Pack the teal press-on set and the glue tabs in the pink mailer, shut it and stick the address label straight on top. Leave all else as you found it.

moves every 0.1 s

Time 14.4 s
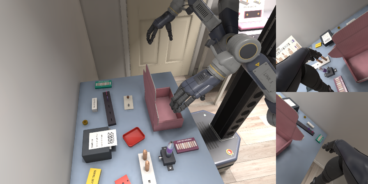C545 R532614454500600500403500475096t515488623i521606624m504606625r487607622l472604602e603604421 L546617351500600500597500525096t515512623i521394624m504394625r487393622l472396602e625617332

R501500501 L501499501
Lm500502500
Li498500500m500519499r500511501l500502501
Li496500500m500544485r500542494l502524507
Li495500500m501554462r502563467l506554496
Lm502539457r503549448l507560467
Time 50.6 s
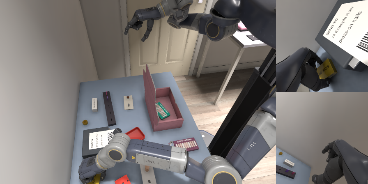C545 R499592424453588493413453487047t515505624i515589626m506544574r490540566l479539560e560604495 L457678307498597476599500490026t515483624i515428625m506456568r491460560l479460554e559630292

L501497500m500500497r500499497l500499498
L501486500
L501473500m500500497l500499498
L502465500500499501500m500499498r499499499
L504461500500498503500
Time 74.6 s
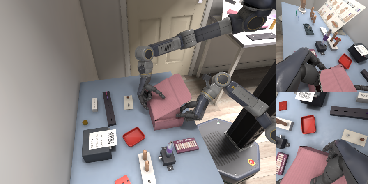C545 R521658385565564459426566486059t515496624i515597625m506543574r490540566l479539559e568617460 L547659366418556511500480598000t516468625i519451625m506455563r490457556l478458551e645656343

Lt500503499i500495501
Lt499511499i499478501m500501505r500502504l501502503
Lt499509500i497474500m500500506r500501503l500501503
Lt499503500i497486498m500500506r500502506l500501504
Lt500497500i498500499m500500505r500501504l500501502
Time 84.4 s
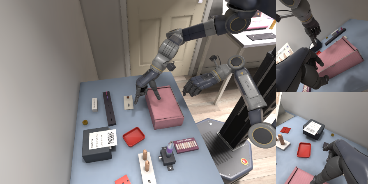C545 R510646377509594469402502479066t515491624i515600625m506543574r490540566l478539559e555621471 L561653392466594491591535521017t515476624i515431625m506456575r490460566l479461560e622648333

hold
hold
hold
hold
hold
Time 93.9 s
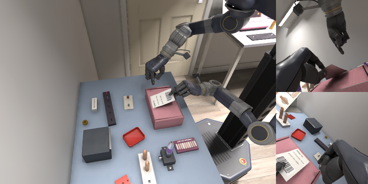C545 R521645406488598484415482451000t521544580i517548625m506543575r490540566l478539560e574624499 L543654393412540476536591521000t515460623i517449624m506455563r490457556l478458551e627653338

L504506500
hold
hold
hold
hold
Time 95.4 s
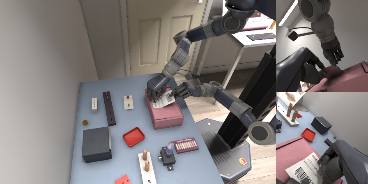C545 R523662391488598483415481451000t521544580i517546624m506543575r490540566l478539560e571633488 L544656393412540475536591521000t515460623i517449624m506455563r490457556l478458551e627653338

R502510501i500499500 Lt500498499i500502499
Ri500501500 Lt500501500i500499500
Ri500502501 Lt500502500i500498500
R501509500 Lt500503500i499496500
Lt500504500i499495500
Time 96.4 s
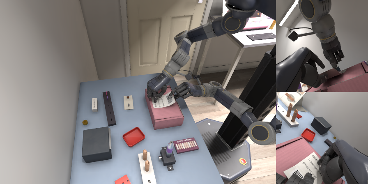C545 R523662391487598482415480451000t521544580i518546624m506543575r490540566l478539560e572634488 L544655393412540475536591521009t514471624i516439625m506456570r490459562l478461556e627653338

Lm500500502r500500502l500500502
Ri499504501 Lt501500500m500500502r500500502l501500502
Lm500500502r500500502
Lm500500502r500500502l501500502
L500500500t502499500m500500502
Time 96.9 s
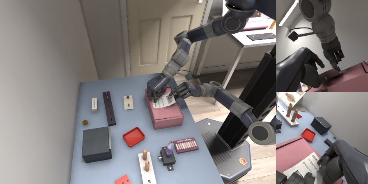C545 R523662391487598482415480451000t521544580i518545624m506543575r490540566l478539560e572634488 L544655393412540475536591521009t514472624i516438625m506457573r490459565l479461558e627653338

L499500500t502498500m500500502r500500502
L499500500l500500501
hold
hold
L509499501t501499501e502500498
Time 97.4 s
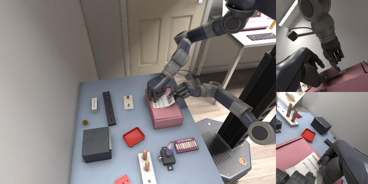C545 R523662391487598482415480451000t521544580i518545624m506543575r490540566l478539560e572634488 L544656393412540475536591521007t515470624i516438625m506457574r490459566l479461560e627653338

Ri499505501 L518498503t501506501i499494500e506502498
L522498503t500515500i499486500e510504498
R501507500i499508502 L522497500499500500500t499522499i499479500e512504496
R501498500i499506502 L521495492499501501500t500520499i500479500e514503487
R503489501 L520491482499502503500t500512500e514499476
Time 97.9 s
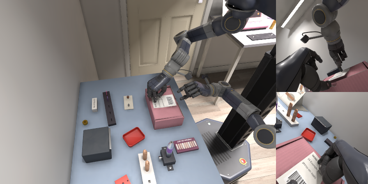C545 R523661391488598483415482451000t521544580i517549625m506543575r490540566l478539560e571633487 L555654392411539476535592519042t515493624i515414625m506457574r490459566l479461560e633655335

R514486502i499505501 L516484468e509491464
R526491504i500499500 L512477457
R525500504e509504505 L510474451501499499500
R516506502 L508474451501498498500
R507513501 L506478460500498498500
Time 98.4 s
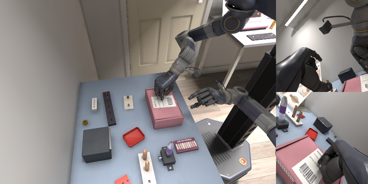C545 R532660393488598484415481451000t521544580i517548625m506543575r490540566l478539560e574634490 L561641368411540476535591520047t515496625i515411625m506457574r490459566l479461560e636645312

R502516500 L504484473
R501512500 L502492487
Ri500501500 L501497496500499500500
R501510500 L500500499
Ri500499500
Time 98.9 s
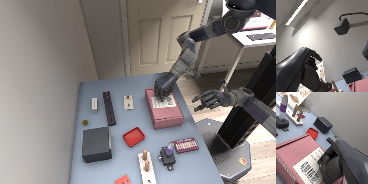C545 R532662393487598482415480451000t521544580i517547624m506543575r490540566l478539560e577636490 L562638363412540476536591520047t515496625i515411625m506457574r490459566l479461560e638640305

hold
R502508501
R502499501
R504490501i500501500
R514487502
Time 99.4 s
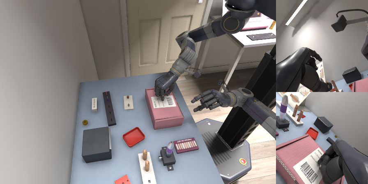C545 R533660393488598484415482451000t521544580i517547624m506543575r490540566l478539560e575635490 L561638363412540475536591520047t515496625i515411625m506457574r490459566l479461560e638641306

R526491504e505500504
R524499504i500499500
R515506503i500498500
R507514501i500499500
R502517500i500501500
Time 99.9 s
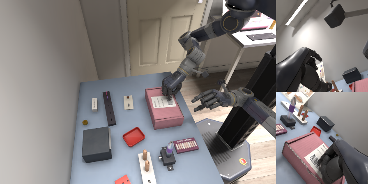C545 R541662394488598483415481451000t521544580i517546624m506543575r490540566l478539560e580637492 L561638363412540475536591520047t515496625i515411625m506457574r490459566l479461560e638640306

R500512500
Ri500502501
R501509500i500501500
Ri499502501
Ri499503501
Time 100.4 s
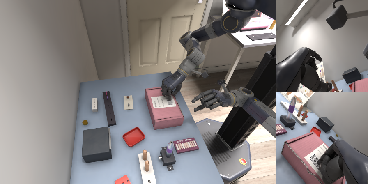C545 R541662394487598482415480451000t521544580i518546624m506543575r490540566l478539560e581637492 L561638363412540475536591520047t515496625i515411625m506457574r490459566l479461560e638640306

R501508501
R501499501
R501488500i499504501
R499475500
R499467502i500501500e481487496
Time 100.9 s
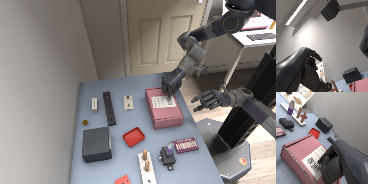C545 R541655395489598484415482451000t521544580i517547624m506543575r490540566l478539560e578636491 L561638363412540475536591520047t515496625i515411625m506457574r490459566l479461560e638641306

R496464510e483482503
R491463519i500502501e490480511
R487462527i500502501e497478518
R486464530e502478521
R488471526
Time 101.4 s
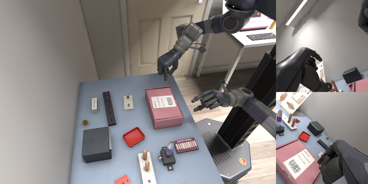C545 R535636407488598484415482451000t521544580i518548625m506543575r490540566l478539560e574625498 L561638363412540475536591520047t515496625i515411625m506457574r490459566l479461560e638641306

R491479520
R496489510
R500496503
hold
hold
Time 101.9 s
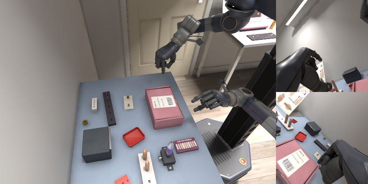C545 R533632411488598484415482451000t521544580i518548625m506543575r490540566l478539560e575622501 L561638363412540475536591520047t515496625i515411625m506457574r490459566l479461560e638641306

R501500499
hold
hold
hold
hold
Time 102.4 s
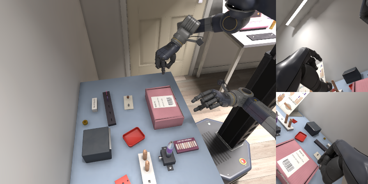C545 R533632411488598484415482451000t521544580i518548625m506543575r490540566l478539560e575622501 L561638363412540475536591520047t515496625i515411625m506457574r490459566l479461560e638641306

done
